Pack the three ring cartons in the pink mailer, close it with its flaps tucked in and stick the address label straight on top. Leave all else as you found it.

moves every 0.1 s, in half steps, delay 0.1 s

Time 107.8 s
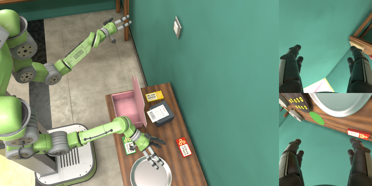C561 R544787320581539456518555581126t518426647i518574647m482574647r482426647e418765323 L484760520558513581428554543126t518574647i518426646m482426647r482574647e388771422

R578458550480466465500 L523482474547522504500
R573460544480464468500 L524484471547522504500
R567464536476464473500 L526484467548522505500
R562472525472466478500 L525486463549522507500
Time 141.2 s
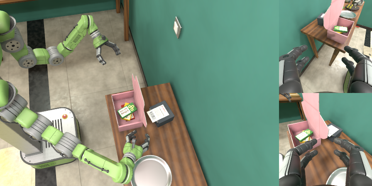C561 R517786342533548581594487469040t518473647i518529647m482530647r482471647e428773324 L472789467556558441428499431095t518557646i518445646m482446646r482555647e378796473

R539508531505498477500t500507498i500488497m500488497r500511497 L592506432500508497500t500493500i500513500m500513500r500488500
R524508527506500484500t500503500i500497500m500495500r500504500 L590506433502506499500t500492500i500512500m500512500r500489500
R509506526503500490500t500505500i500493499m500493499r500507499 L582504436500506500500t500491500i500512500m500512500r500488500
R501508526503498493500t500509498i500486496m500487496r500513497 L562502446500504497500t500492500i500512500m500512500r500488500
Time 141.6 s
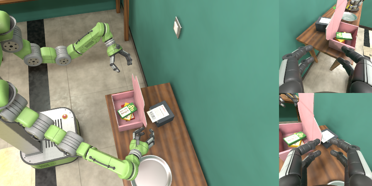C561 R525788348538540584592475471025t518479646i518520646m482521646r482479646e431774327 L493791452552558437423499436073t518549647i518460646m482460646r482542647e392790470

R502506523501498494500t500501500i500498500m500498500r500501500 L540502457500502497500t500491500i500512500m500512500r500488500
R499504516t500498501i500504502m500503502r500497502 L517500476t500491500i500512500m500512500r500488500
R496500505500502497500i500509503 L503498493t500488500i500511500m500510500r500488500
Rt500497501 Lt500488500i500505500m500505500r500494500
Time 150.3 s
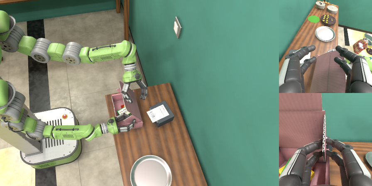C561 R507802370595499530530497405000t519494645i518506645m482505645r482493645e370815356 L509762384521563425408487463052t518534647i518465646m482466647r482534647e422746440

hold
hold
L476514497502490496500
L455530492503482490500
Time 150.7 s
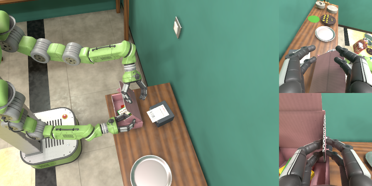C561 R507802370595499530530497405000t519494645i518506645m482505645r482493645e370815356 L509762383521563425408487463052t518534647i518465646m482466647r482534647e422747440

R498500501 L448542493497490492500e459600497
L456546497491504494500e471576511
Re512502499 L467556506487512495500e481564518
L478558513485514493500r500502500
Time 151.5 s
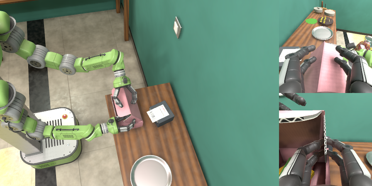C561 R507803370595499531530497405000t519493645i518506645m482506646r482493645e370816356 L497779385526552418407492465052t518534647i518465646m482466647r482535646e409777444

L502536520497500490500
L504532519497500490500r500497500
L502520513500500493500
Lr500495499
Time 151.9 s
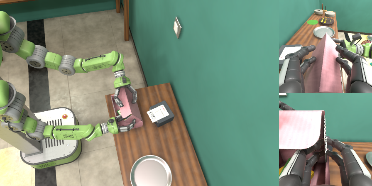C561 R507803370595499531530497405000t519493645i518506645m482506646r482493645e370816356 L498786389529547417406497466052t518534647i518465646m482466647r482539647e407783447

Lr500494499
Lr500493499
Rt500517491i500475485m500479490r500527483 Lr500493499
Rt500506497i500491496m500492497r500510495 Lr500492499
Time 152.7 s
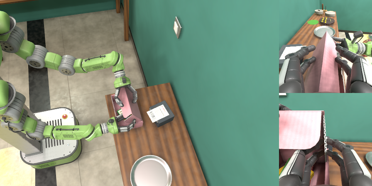C561 R507802370595499530530497405001t518491646i518507646m482508646r482491646e370816356 L498787390530548417406499466052t518534647i518465646m482465646r482535647e406783447

Rt500495500i500507500m500507500r500495500 Lr500493499
Rt500489500i500510500m500511500r500490500
Ri500510500 Lm500503500
Rt500494501i500507501
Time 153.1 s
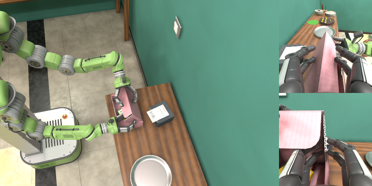C561 R507802370595499530530497405011t518486646i518513646m482513646r482487646e370816356 L498787390530547417406499466052t518534647i518465646m482464646r482534647e406783447

Lm500504500
hold
hold
Lm500504500
hold
Lm500505500
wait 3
R500500500
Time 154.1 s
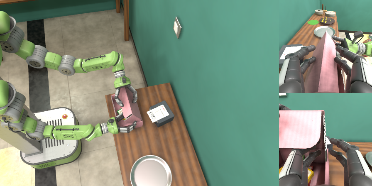C561 R507802370595499530530497405024t518480647i518520646m482519646r482480646e370816356 L498787390530547417406499466052t518534647i518465646m482465647r482534647e406783447

R500502500
Lm500505499
hold
Lm500506499
hold
R484500494500496500500
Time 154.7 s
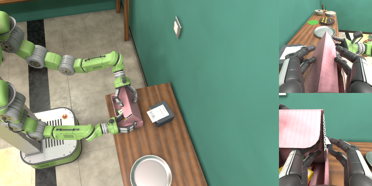C561 R507803370595499530530497405024t518480647i518520646m482519646r482480646e370816356 L498787390530547417406499466052t518534647i518465646m482465647r482534647e406783447

R457500481500488500500
R436498469500480500500
R429496462500476500500
R445494451498470504500 L491506501500504497500
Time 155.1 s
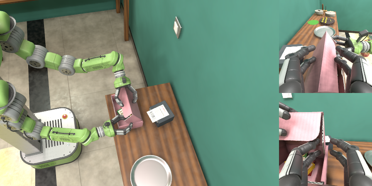C561 R499803366593499538538497407024t518480647i518520646m482519646r482480646e366816356 L498787390530547417406499466052t518534647i518465646m482465647r482533647e406783447

R476494436497462510500 L482512498504510488500m500506499r500495498
R503490424495454513500 L477520495506510481500r500496499
R516486422489452515500 L475524493507508478500m500507499
R522480428484452519500 L475526493507506478500
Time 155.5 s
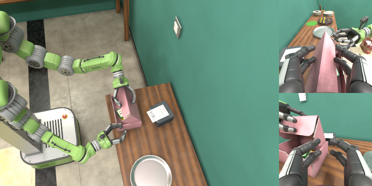C561 R493802354579505561561499421024t518480647i518520646m482519646r482480646e376815351 L496788389530547417405508470052t518534647i518465646m482465646r482532646e404786447

R528472439478454521500 L475530493507504475500r500498500
R528468450475458520500 L477532495507502475500r500499500
R525470460476464517500 L479532495507502475500m500508500
R518478473482474513500 L485526496504502482500m500509500r500499500
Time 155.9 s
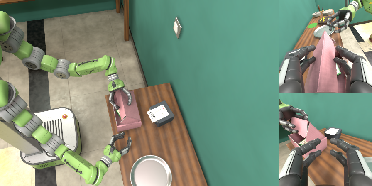C561 R498797341552524582584499446024t518480647i518520646m482519646r482480646e403803332 L491793388538545419408528473052t518534647i518465646m482464646r482532646e396794446

R507488490490488507500 L490516497503502493500r500499500
L496510498r500499500
Lm500509499
Lm500509499
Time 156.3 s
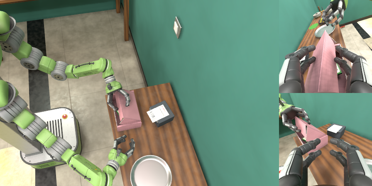C561 R500794337541534585590500457024t518480647i518520646m482519646r482480646e412794325 L490795388542544420411537474052t518534647i518465646m482465647r482533646e392797446

Lr500499501
L493514500502504496500m500510499
L484524499504508485500
L480526499504508485500
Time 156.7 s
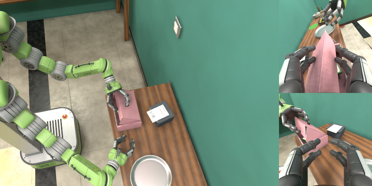C561 R500795337541534585590500456024t518480647i518520646m482519646r482480646e412794326 L489796388542543420412540475052t518534647i518465646m482465647r482535647e392798446

L481520501500506497500
L488512501495506513500
L493502500492504527500m500511498r500496499
L496496501493502535500r500495499
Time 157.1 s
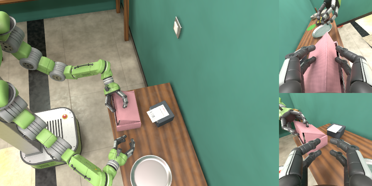C561 R500795337541534585590500456024t518480647i518520646m482519646r482480646e412794326 L486799387538543418410538478052t518534647i518465646m482465647r482536647e389800446

L498494501492500537500
L498494501491500536500m500510498r500495499
L497498502493500535500
L497500502496500525500
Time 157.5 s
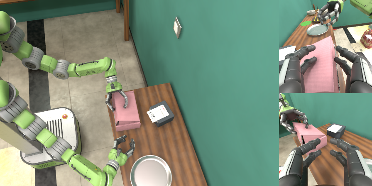C561 R500795337541534585590500456024t518480647i518520646m482519646r482480646e412794326 L486798387526547415403512477052t518534647i518465646m482468646r482533647e395795447

L497500502496500512500m500506499
hold
Lm500504500r500499500
hold
L490510500502502503500m500503500
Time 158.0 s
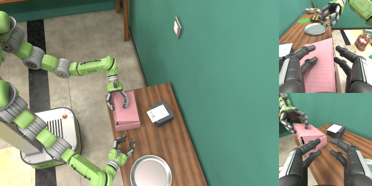C561 R500795337541534585590500456024t518480647i518520646m482519646r482480646e412794326 L486797387522547414403503477052t518534647i518465646m482470646r482532646e398792447

L480526497507506507500m500502500
L477536495511506512500r500501500
L482538496512502514500m500502499r500502500
L489530498510502510500m500501499
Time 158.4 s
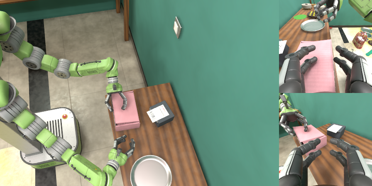C561 R500795337541534585590500456024t518480647i518520646m482519646r482480646e412794326 L483802387517552416402499480052t518534647i518465646m482469647r482532646e398792446

hold
Lm500499500
Lm500499501
hold
L498504501m500498501
hold
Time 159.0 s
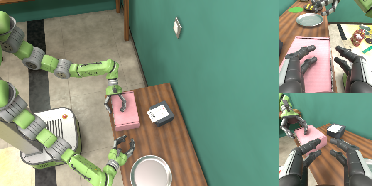C561 R500795337541534585590500456024t518480647i518520646m482519646r482480646e412794326 L482806386514556418402496481052t518534647i518465646m482469646r482534646e398792446

R504500512491498491500t500498499i500502500m500503500r500498500 Lm500497501
R515502528478492479500t500498499 L497508502
R524502544468488469500t500499500 L496510508m500496501
R529502551463488465500 L493512515m500496501
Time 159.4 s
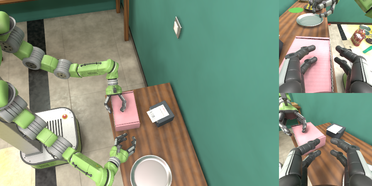C561 R502795341541539582591486461027t518478646i518521647m482522646r482479646e413794327 L482806386514556418402497481052t518534647i518465646m482469646r482534646e398792446

R531502554460488465500 L489512523501498502500m500495501
R532502556459488463500 L488512528
R531502554461488462500 L489512530m500496501
R528504554461486462500 L489512530
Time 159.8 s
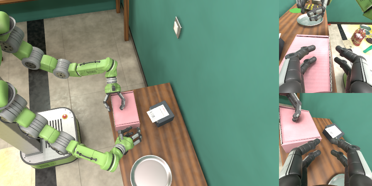C561 R510796352546550573585452479027t518478647i518522647m482522646r482478646e415796334 L480806390515555418402498480052t518534647i518465646m482466647r482534646e396793447

R528504554459486463500 L489512525
R531504554459488463500 L490510524
R531504554461488462500 L492510520
R529504555461488462500 L493508515m500499500
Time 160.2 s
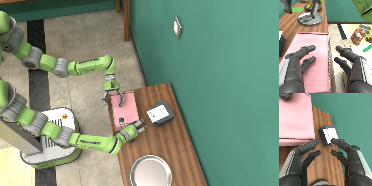C561 R517797364554556562568427506027t518478647i518522647m482522646r482478646e416798342 L478806394515555418402498480052t518534647i518465646m482464647r482534646e395794449

R527504552462488463500
R526502547464488467500
R518500536475492476500 Lm500501500
R507500517489496488500
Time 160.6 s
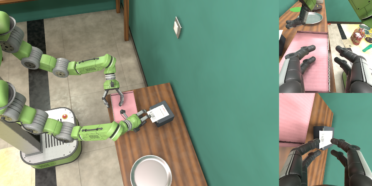C561 R524798374564557553546418533027t518478647i518522647m482522646r482478646e416800349 L478806395515555418402497480052t518534647i518465646m482464647r482534646e394794450

R500500503498500497500 Lm500502500
R497500500
Lm500503500
R492500486 L497494510t500506500i500494500m500496500r500506500
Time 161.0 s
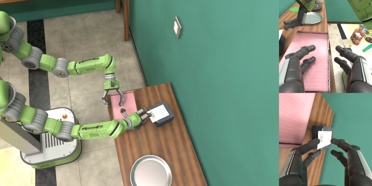C561 R524798375565556552543417535027t518478647i518522647m482522646r482478646e416800350 L478806395515555418402497480052t518534647i518465646m482464647r482534646e394794450

R483502456 L494468519t500512500i500489500m500489500r500512500
R475508437 L496446530497492507500t500516500i500484500m500481499r500517500
R470520433 L499442540492482513500t500518500i500482500m500481500r500519500
R474538453 L502456545488470521500t500518500i500481500m500482500r500519500
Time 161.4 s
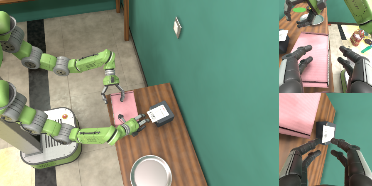C561 R521800365565556552543417535027t518478647i518522647m482522646r482478646e414801347 L478798400516555418403493476078t518547647i518454647m482452647r482546647e395793451

R481560479 L507474544487462526500t500514500
R485558506501500502500e488508504 L508486543485460528500e490512517
R485536528e483516514 L510488542484458529500t500503500r500503500e497508510
R485514538 L509488540484458529500e488508514
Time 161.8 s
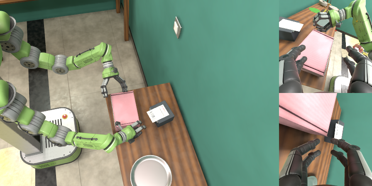C561 R517811362564556552544417535027t518478647i518522647m482522646r482478646e407805346 L480793410529551419417471452110t518564647i518438647m482438647r482562647e392794455

R483502539 L508488539484458529500t500499500
R483498539 L509488540484458529500
R484500536 L508488539485458530500
R486500529 L508488539486458529500
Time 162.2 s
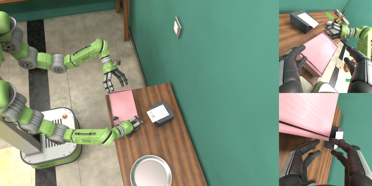C561 R514812370565556552544417535028t518478647i518522647m482522646r482478646e404808349 L483790419543550424445448435109t518563647i518438647m482437647r482563647e388795457

R491498519 L511488539485458528500
R503494505t500499500 L509488537485458528500
R517490490 L509486537485458528500
R530484491 L509486537485456530500
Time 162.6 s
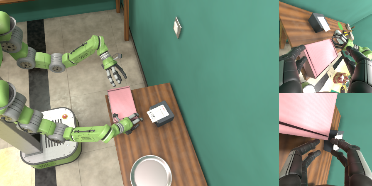C561 R514811373564556552544417535028t518478647i518522647m482522646r482478646e403809351 L486787427554552434481432430109t518563647i518438647m482437647r482563647e386794458

R541482510 L511488539485456530500
R549480524t500501500 L511488536485460528500
R545482525 L510490535487464524500
R530488518e525482504 L506490525491472519500e517492503
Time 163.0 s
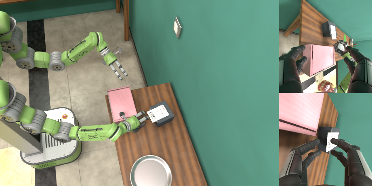C561 R524807375564556552544417535028t518478647i518522647m482522646r482478646e411804351 L489785436561558446518424438109t518563647i518438647m482437647r482563647e386791459

R512494506
hold
hold
hold
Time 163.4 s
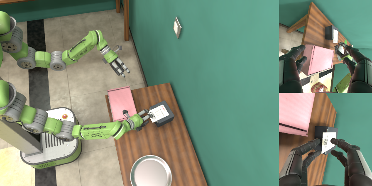C561 R527806377564556552544417535027t518478647i518522647m482522646r482478646e415801351 L490784438562560450528423442109t518563647i518438647m482437647r482563647e388790459

hold
hold
L500500500
hold
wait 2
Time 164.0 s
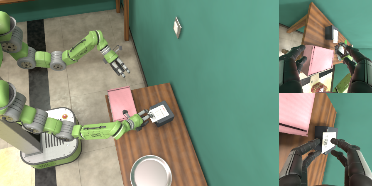C561 R527806377564556552544417535027t518478647i518522647m482522646r482478646e415801351 L490784438562560450528423442109t518563647i518438647m482437647r482563647e388790459

R506516505499502498500t500505500i500495500m500496500r500504500
R515530511499504498500
R520528515499504498500t500505500i500495500r500504500
R522520514t500505500i500495500m500496500r500504500
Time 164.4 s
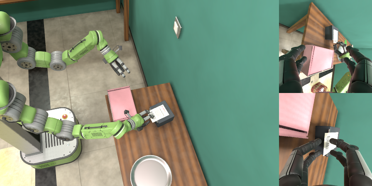C561 R530811378566556551544417534019t518483647i518518647m482519646r482481646e415802352 L490784438562560450528423442109t518563647i518438647m482437647r482563647e388790459

R513508508t500505500i500495500m500496500r500504500
R502504503t500505500i500495500r500504500
Rt500505500i500495500m500496500r500504500
Rt500505500i500495500m500496500r500504500
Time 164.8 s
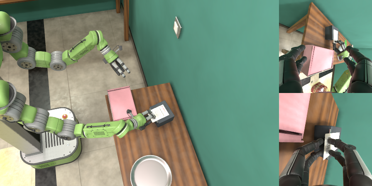C561 R532813380566556550544417534008t518488647i518513647m482516646r482485646e417801353 L490784438562560450528423442109t518563647i518438647m482437647r482563647e388790459

Rt500505500i500495500m500496500r500504500
Rt500505500i500499500m500496500r500504500
Rm500496500r500505500
Rt500500499m500496500
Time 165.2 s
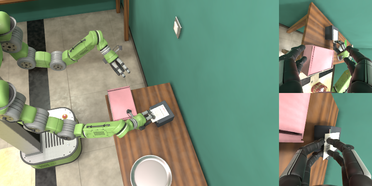C561 R532813380566556550544417534001t518493647i518511647m482511646r482490646e416801353 L490784438562560450528423442109t518563647i518438647m482437647r482563647e388790459

Rm500501500r500505500
R497496500t500506498i500493497m500495498r500505498
R489478495t500516493i500479490m500482491r500518490
R481456491502502499500t500524487i500468481m500469482r500529481
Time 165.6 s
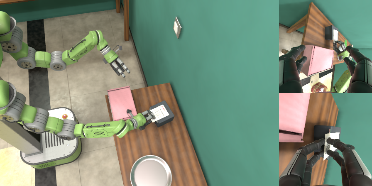C561 R532812380566556550544417534000t518495646i518510647m482510646r482494646e417801353 L490784438562560450528423442109t518563647i518438647m482437647r482563647e388790459

R476434490503500498500t500524485i500464477m500467479r500531479
R473414490504500495500i500466478
R471412494505502494500m500470481
R465424503505502494500
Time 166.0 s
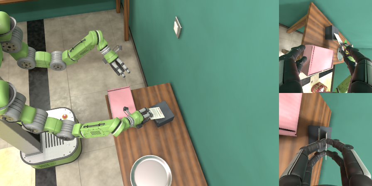C561 R527797378568553550542415532000t518498646i518508646m482506645r482496645e416800352 L490784438562560450528423442109t518563647i518438647m482437647r482563647e388790459

R445450519504506495500
R422478538502510496500
R401496553502514496500
R389506562500516497500
